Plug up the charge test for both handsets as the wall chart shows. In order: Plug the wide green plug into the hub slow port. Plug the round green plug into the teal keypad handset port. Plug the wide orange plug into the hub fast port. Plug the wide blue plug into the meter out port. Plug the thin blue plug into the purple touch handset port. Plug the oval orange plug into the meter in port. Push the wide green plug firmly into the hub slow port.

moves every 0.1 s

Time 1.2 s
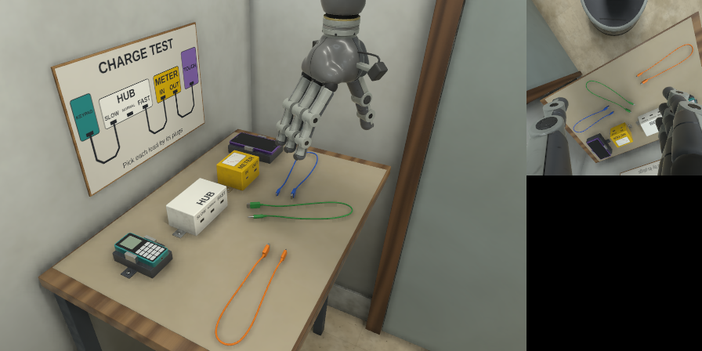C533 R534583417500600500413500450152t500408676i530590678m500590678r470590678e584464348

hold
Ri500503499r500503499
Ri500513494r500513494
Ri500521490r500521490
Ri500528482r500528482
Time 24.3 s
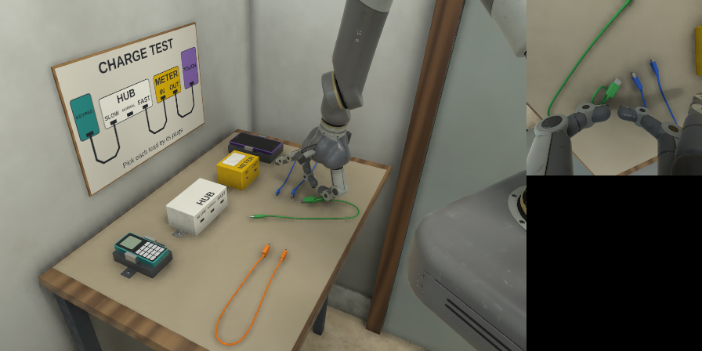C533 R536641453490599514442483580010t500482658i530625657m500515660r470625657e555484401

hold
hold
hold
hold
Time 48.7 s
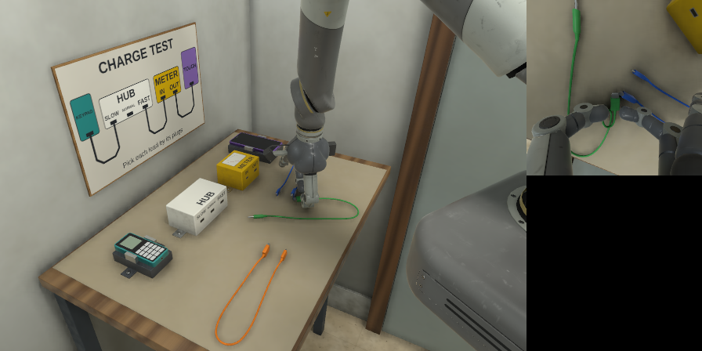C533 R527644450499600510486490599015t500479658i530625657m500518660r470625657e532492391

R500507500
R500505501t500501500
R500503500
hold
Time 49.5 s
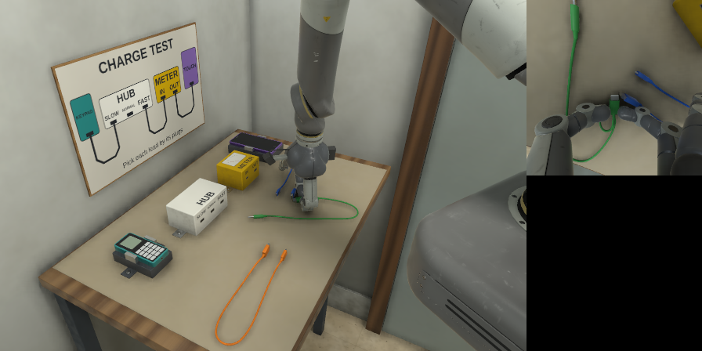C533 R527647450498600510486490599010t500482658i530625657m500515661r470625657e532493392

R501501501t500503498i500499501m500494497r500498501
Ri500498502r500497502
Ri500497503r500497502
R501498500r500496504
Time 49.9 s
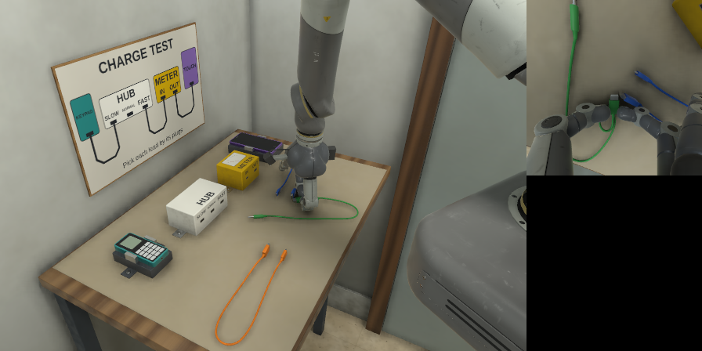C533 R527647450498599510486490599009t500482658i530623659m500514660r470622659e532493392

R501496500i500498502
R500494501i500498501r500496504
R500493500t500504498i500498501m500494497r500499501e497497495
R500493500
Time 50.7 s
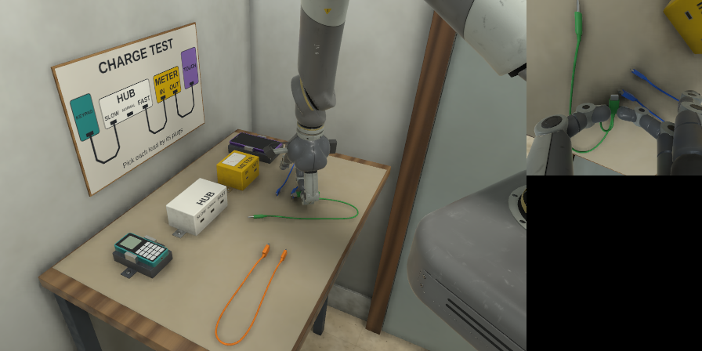C533 R527642450498599510486490599008t500483658i530614666m500514660r470618663e531491389

Ri500503498m500489494r500496503
R500499500t500507496m500488494r500498501
R496496498500501500500
R490492495500503500500t500508496i500502498m500487493r500498502
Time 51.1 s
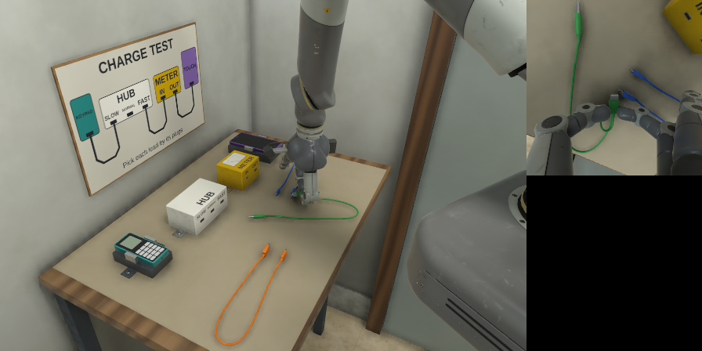C533 R527642450498599510487490599008t500483658i530615665m500514660r470615665e531490389

R483487491501506500500t500509495m500486492r500494504
R478482489501508500500
R474480487501509500500t500510495i500502499m500484491r500498501
R473481487502509500500i500503498r500497502
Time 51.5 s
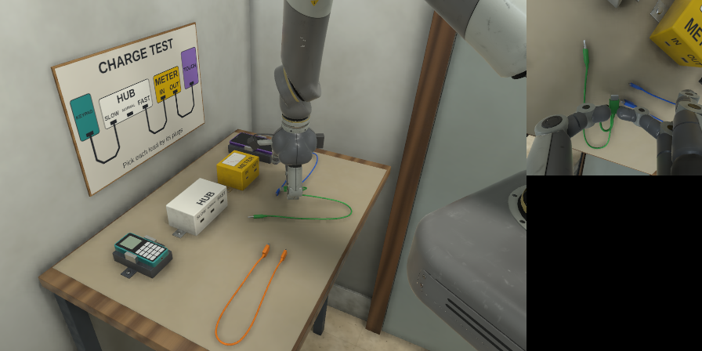C533 R519636446499599511497489599008t500483658i530612668m500514660r470610668e525487378

R475488487501509499500t500511494m500483490r500496502
R480496489501508499500i500500499m500482489r500495503
R485501493501505500500
R490501495500503500500t500512493i500499500m500480488r500498501
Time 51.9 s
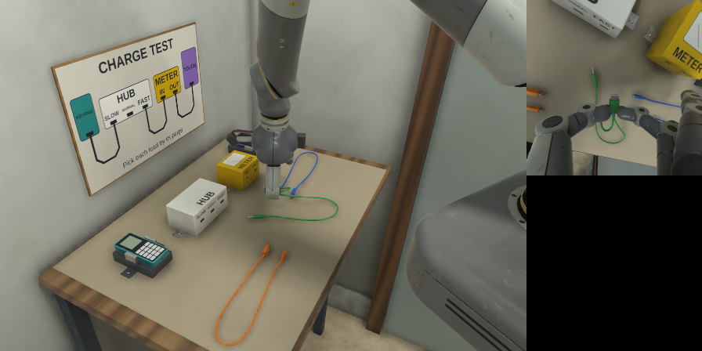C533 R508632440501599513510487599008t500483658i530613666m500514661r470606670e519488368

R495500497t500513493i500494504r500498501
Ri500492505m500479487r500497502
Rt500514492i500492505m500478486
Ri500494504m500477485r500497502
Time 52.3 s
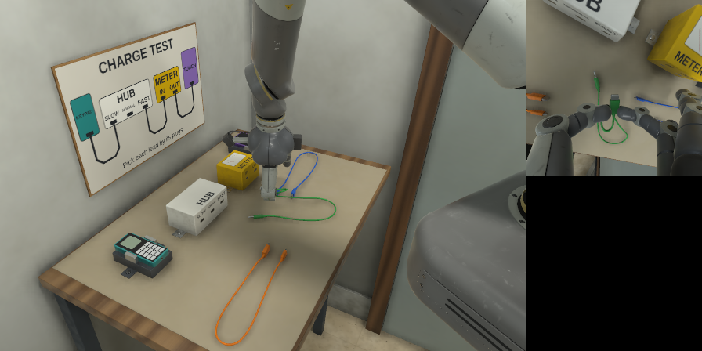C533 R507632440502599513511487599008t500483658i530606670m500515661r470604672e518489366

Rt500514491i500495503m500476485
hold
R499499499t500515491m500475484r500497501
R497494497500501500500t500516490i500497501m500474482
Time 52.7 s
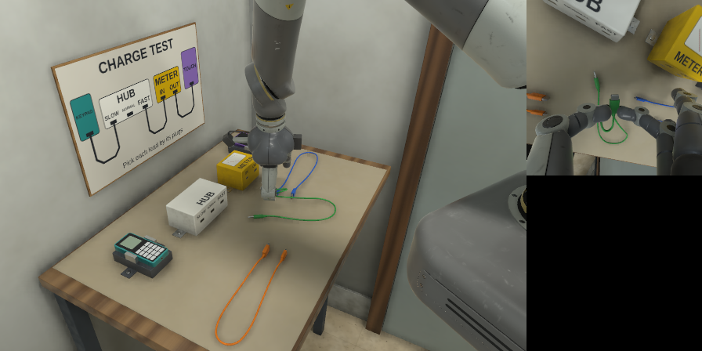C533 R507631440501599513511487599007t500484658i530602673m500514661r470601673e518489366

R494489492500503500500
R485492481499510500500t500517489i500497501m500473481r500498501
R476499471497517500500i500497501m500472481r500498501
R470507467497522501500
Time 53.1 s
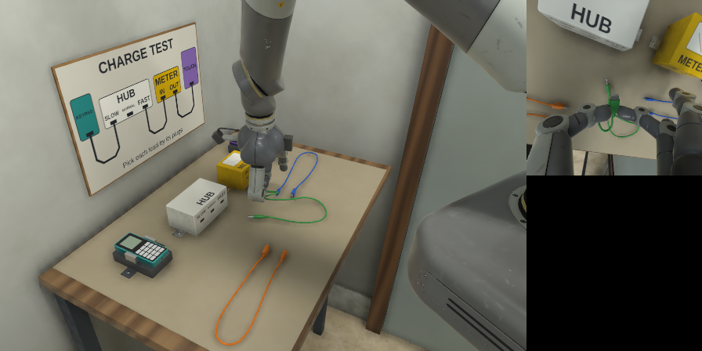C533 R502628434502599511522488597007t500484658i530599674m500514661r470599674e515489358

R469513467497524501500t500518489i500497501m500471480r500497501e479521470
R468516469496524501500e479525473
R466517473497521502500
R468517480498515502500
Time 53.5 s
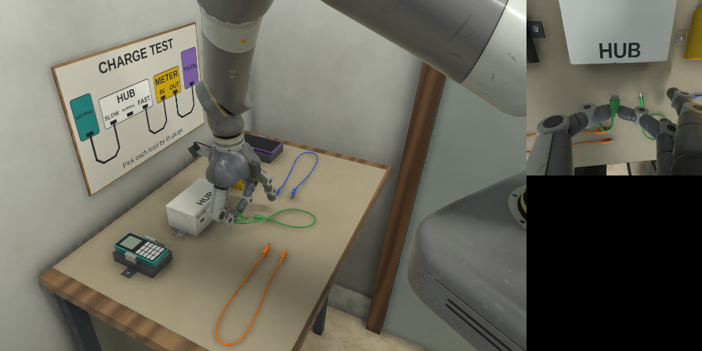C533 R486635418504600505558494581007t500484658i530595675m500515662r470595675e506499346

R472515488499510501500
R479510496499505501500
R487505500
R494502502
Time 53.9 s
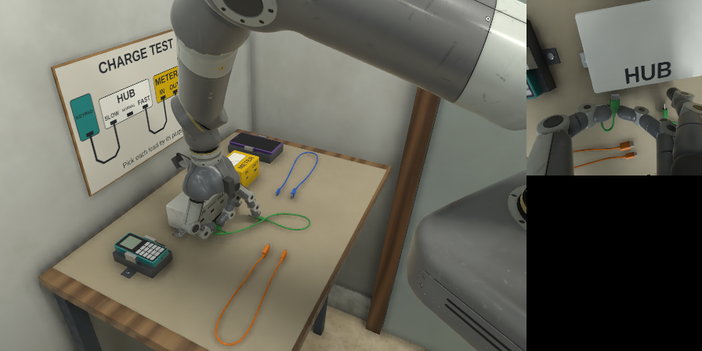C533 R476640415503600503566496575007t500484658i530595675m500515662r470595676e502506344

R499500501
hold
hold
hold
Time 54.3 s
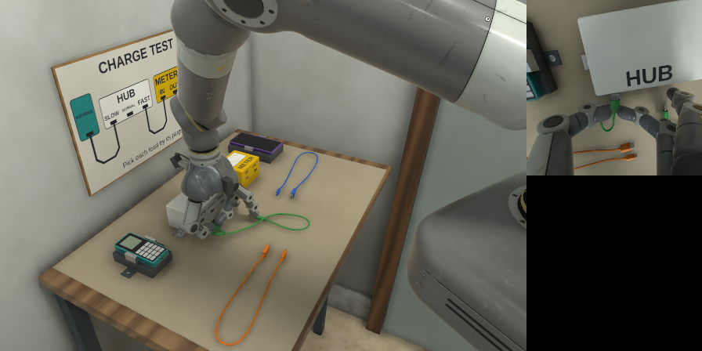C533 R475640415503600503565496575007t500484658i530595675m500515662r470595676e502506344

hold
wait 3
R497500502502501498500
R493500504504502496500
R493500503503501497500
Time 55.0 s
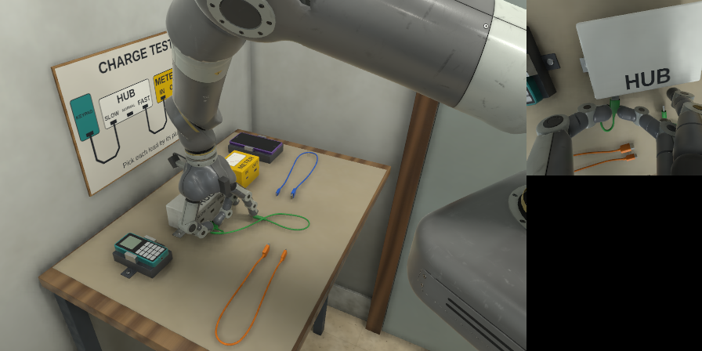C533 R475640416505600505566493575007t500484658i530595675m500515662r470595676e501509342

R496500502
R499499502
R499499501
R498500501
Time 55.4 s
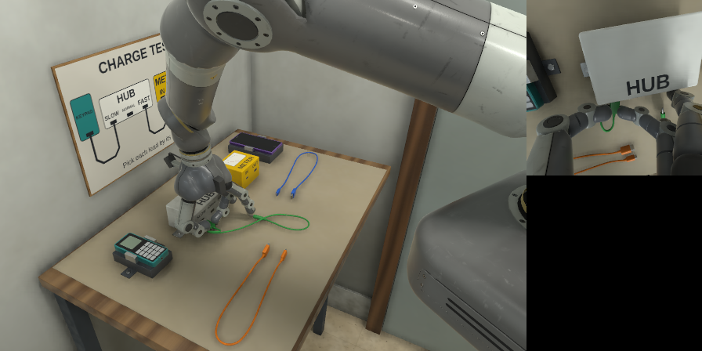C533 R473640417507600507566491574007t500484658i530595675m500515662r470595676e501510342

R498500501
R498500501
R498500501
R497500502
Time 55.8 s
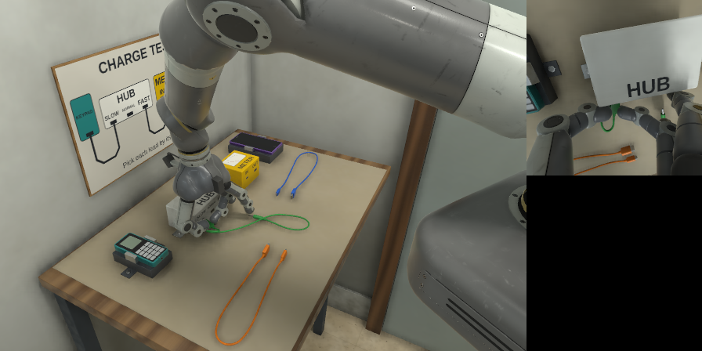C533 R472640417507600507567491574007t500484658i530595675m500515662r470595676e500510342

hold
R496499502
R495499502
R494499503
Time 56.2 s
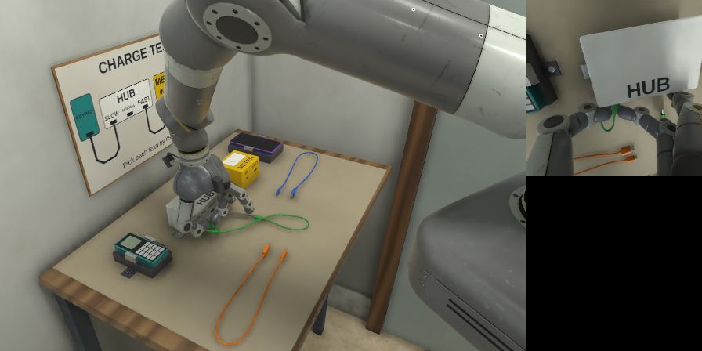C533 R472640417507600506567491574007t500484658i530595675m500515662r470595676e500511342

hold
R493499504t500518488i500499501m500470478r500499501
R492499504
hold
